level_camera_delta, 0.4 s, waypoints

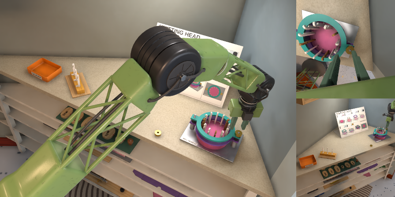R 395 880 755, 0 100 0, 100 0 2, 34. Camera 1004, 4 70 72, 100 -5 0

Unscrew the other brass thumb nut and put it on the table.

R514507497500514500500
